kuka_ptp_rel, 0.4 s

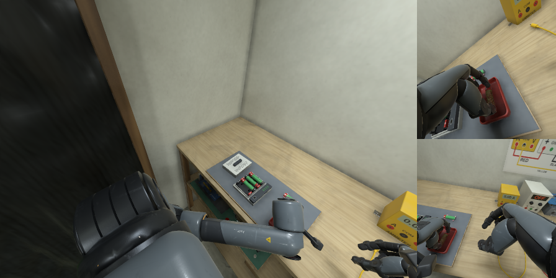R joints 70 77 -75 126 -124 49 -81, 481 -69 190, 0 47 -88, 98 -16 -9, 16, tips 17 24 123, 25 69 125, 6 44 75, -13 40 67. L joints 7 23 -42 115 -10 -83 57, 497 100 53, 1 0 -100, -99 -15 -2, 27, tips 15 -16 124, 26 -75 125, 6 -45 63, -14 -43 56. Torso joints 708. Base. Camera 102 69 655, 47 62 -62, 80 -60 0

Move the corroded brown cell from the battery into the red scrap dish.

L: PTP_REL {A1 -0.05, A2 0.03, A3 0.03, A4 0.09, A5 0.00, A6 -0.03, A7 -0.03}
L: GRIP(31.3)
L: SET_thumb({thumb_x -0.8, thumb_y 13.6, thumb_z 1.5})
L: SET_index({index_x 0.5, index_y -14.6, index_z 2.0})
L: SET_middle({middle_x 0.0, middle_y 0.6, middle_z 8.4})
L: SET_ring({ring_x 0.3, ring_y 1.4, ring_z 7.5})
